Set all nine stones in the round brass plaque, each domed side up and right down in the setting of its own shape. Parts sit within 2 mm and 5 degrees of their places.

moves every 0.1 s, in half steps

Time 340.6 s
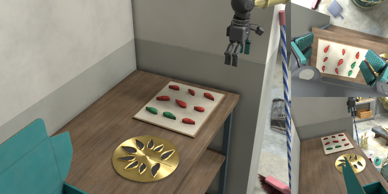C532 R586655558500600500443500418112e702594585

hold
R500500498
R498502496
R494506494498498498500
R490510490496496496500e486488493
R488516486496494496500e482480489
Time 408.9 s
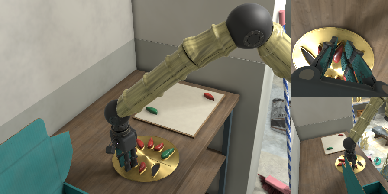C532 R475713478507600506435500576020e564581457

R498504496498500500500
R500504498494500504500
R502506502490500510500
hold
hold
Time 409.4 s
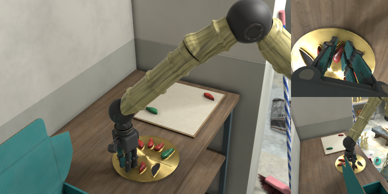C532 R475714478502600501435501576020e564579461

hold
hold
R500500500500500502510
hold
hold
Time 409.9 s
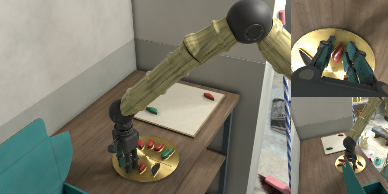C532 R475714478501600501435500576030e564579461

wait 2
R500496500
R500490500
R500478500
R502466500
R504462504
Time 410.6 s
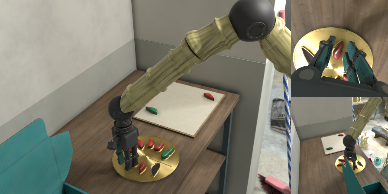C532 R475710478501600501435500576030e566577461

R510464512500504500500
R527474531500514500500
R546484550500524500500
R567492574498532500500e531470527
R581498591498540500500e535466533
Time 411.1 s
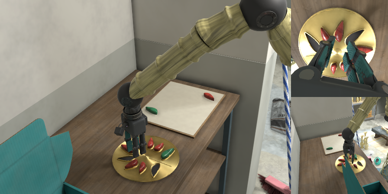C532 R485704489501600500449500586030e574570464

R588500601500544500500e533468531
R590498603502544500500e533472527
R592498601502544498500
R592500603500544498500
R590500603500544500500
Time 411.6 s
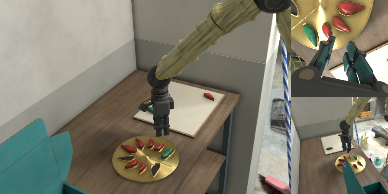C532 R509704517501600499487501599030e583562473

R590498603502546500500
R592498605502546498500e519486535
R590498603502544498500
R590500605502544500500
R592500605502546500500e501500526
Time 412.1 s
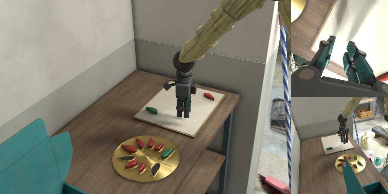C532 R534704545500600499530501595030e589558484

R592500603502546498500e489508518
R590500603502544498500e491508528
R590500605502544500500e487512534
R588500603502544500500e473520529
R577502589502538498500
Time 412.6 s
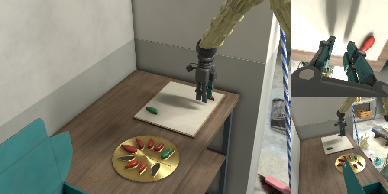C532 R559704572499600499566502575030e586560493

R563506574502532498500
R544508552504522498500
R525506529504512498500
R508502510502506498500
R502500504
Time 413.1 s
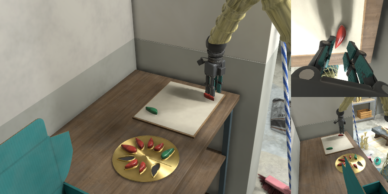C532 R569706584500600500579500561030e584563500

R500502502
hold
hold
hold
R496504500500498500508
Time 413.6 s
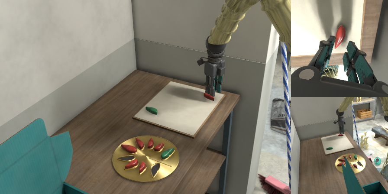C532 R569706584500600500579500561030e584563500

R490512500500496502500
R490522500
R494526500
R496522500
R498516500
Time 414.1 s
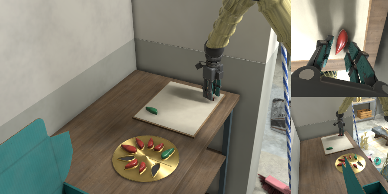C532 R567711585500600500578500563038e582565504

hold
hold
hold
R502500498500500500474
hold
hold
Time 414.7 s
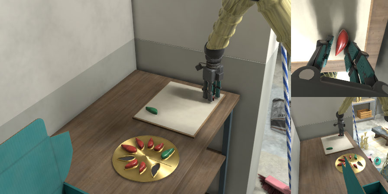C532 R567713585500600500578500563038e582565505

R500498500
hold
hold
hold
hold
hold
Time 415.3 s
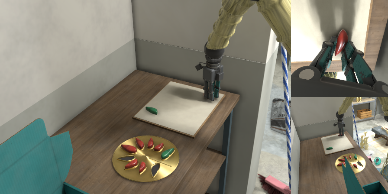C532 R567712585500600500578500563022e582565505

R500494500
R500488500
R500478498500498500500
R498470496500496500500
R488464486502486500500
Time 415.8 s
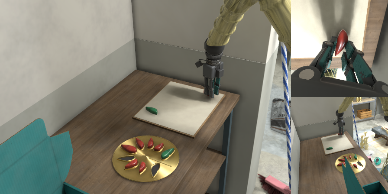C532 R567707585499600500576500565022e583564503

R475464475502472500500
R458474457500450500500e529476479
R442484442500430500500e536474489
R427494431500414500500e536478495
R419498423500406502500
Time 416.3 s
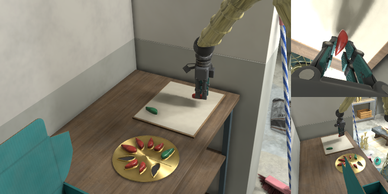C532 R552703570500600501525499597022e590558496

R419498419498402502500
R419498419498402502500
R417500419498402502500e523492529
R415500419498400504500e517496537
R417498419496402502500e509502540
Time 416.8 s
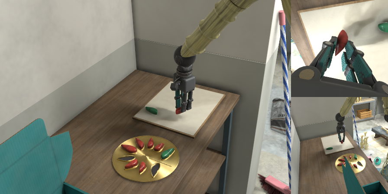C532 R529703548498600499437500578022e596556500

R417498419496402502500
R419500419496402502500
R419500419496402502500
R417500419496402500500
R417500421498402500500e468532547
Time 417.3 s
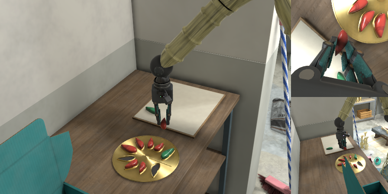C532 R507702526501600496400501496022e592560509

R417502419498400500500
R417500419496402500500
R419500419496402500500
R419500421496402500500
R419502421498404500500
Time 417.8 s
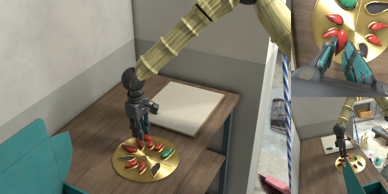C532 R485702505506600497444501417022e579572518

R421506423498406500500e436560510
R429514430498414500500e440560506
R442520442498428500500e446554500
R461522461500452500500e460538495
R479520477500474500500
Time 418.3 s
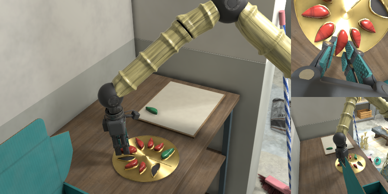C532 R469707490508600501505500400022e564586518

R494514488500488500500
R498508498
hold
hold
hold
R504508502498502500500
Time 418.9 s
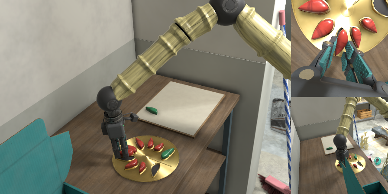C532 R468709489508600501508500400022e562588517

R506516504
R504518504
R500514502
R500512500
R500510498
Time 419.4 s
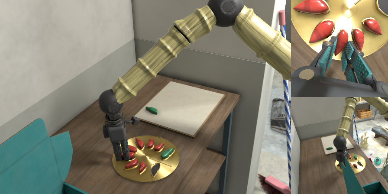C532 R469713490508600500508499400022e561589518

R498506498
R496502498500500502500
R500504500500500506500
R504506500498500512500
hold
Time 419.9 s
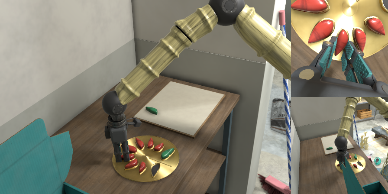C532 R469714490502600499508499400022e562588519

R502502500500500502500
hold
hold
R500500500
R500500500500500500500
hold
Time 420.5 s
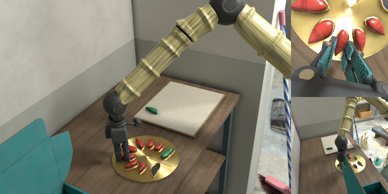C532 R469714490503600500507500400022e562588519

hold
hold
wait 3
R500500500500500500510
hold
hold
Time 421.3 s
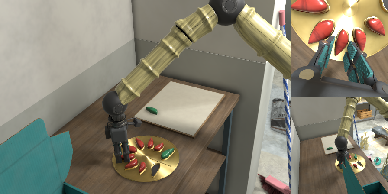C532 R469715490503600500507500400032e562588519

hold
R500498498
R500494498
R500488498
R500476500
R502468500
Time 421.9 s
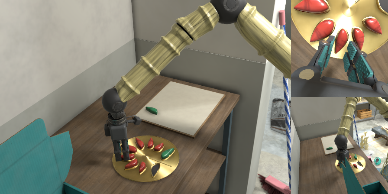C532 R469711490502600500507500400032e563587519

R504462506500502502500
R507466516500506500500
R515474537500512500500
R526486565500520500500
R539492593500530500500e542482547
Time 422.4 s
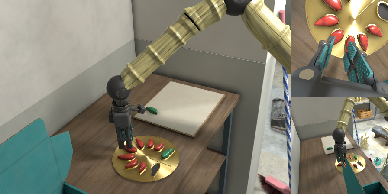C532 R473704501502600499495500400032e570582522

R546496610500534502500e548482552
R548500620500538502500e552482552
R550500622502540500500e550484548
R550498620502538500500
R550498620502538500500
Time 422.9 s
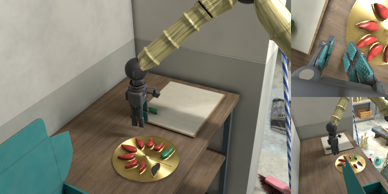C532 R487704533500600499461499408032e584577537

R550498622502538500500
R548502618502538500500
R544504603502534500500e533500533
R535506585502528498500
R524506557502518500500
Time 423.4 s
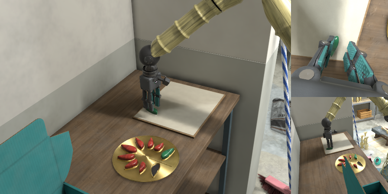C532 R498705561500600499435499424032e594576546

R513506530502510500500
hold
R500500502
hold
hold
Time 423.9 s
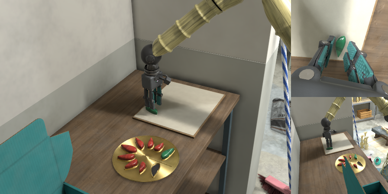C532 R499706564500600500432500426032e595576547

hold
R502506496500498500507
R502514494
R502522494500498500500
R502526496
R502524498
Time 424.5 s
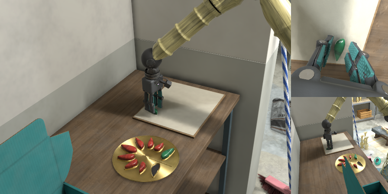C532 R500711563500600500434500425039e593578547

R500516498
R500508498
hold
R500498500
hold
R500500500500500500474
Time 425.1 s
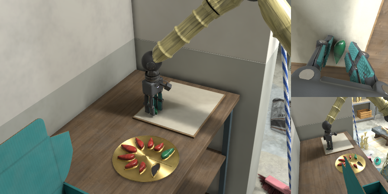C532 R500713563500600500434500425039e591579547

hold
hold
hold
R500496498
R500494498
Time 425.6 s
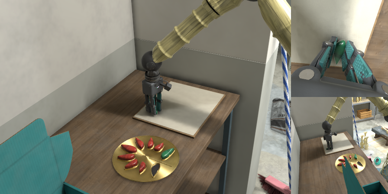C532 R500713563500600500434500425023e591579547

R500488498
R502476498500498500500
R502466496500496500500
R501462482500488500500e518486501
R501464460500476498500e518486499
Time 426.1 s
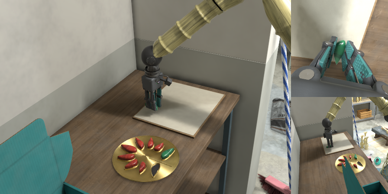C532 R500706560500600500439500421023e595576547

R500474430500458498500e512490496
R501484402500438498500e508494496
R502492382500424496500e498498496
R501496372498418496500
R501500368498414496500
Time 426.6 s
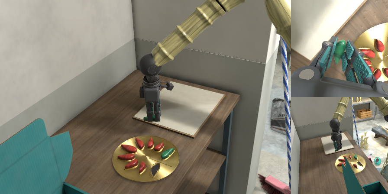C532 R500703531503600501499501400023e595574545

R501500368500414496500e478508489
R501498366500414496500e471510485
R501500366500416496500e465512481
R501502368500414498500
R501506372500416498500
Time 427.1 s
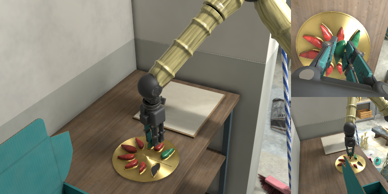C532 R500703495504600505572501431023e587576539

R502510384500426498500
R501518404500438498500e457518474
R500520436500458498500e467518485
R499520464500478500500e478514491
R499514484498492500500e490508498
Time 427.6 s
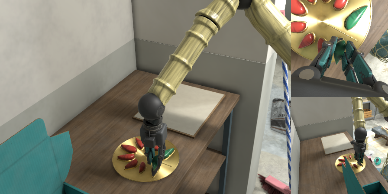C532 R500708476503600507594500466023e577580532

hold
R500502500500500500500
hold
hold
hold
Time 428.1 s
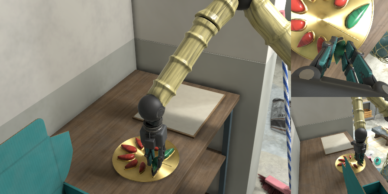C532 R500708476503600507594500467023e576580531

R498508504
R496518504498500500500
R496522502
R498516502
R500510500
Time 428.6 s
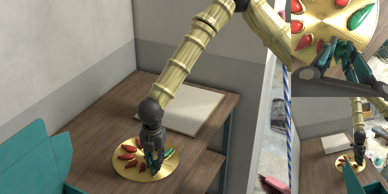C532 R499712477503600506594499467023e574582532

R502508498
R500506496
R500504496
R500506498494500502500
R502508502490502504500
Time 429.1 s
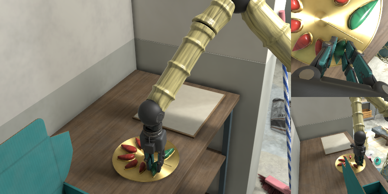C532 R499714477502600504594500467023e573583532

R502506502492502502500
hold
hold
hold
R500502500500498500510
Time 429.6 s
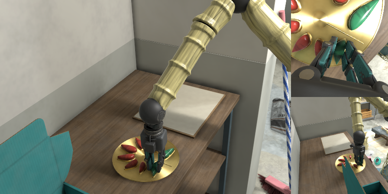C532 R500715477501600501594499466024e574584535

hold
hold
hold
R500492500
R500484500
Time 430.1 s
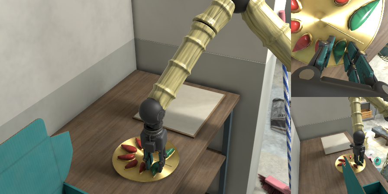C532 R499714477501600501594499467033e574584535

R502468500
R502448498e524486511
R500444498e524486511
R500460500e516488507
R500478500e510492504
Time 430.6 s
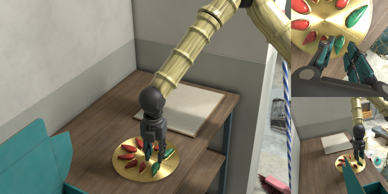C532 R500703477501600501594500467033e580581537

hold
hold
hold
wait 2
R502498502500506500540
R508496506500512500540
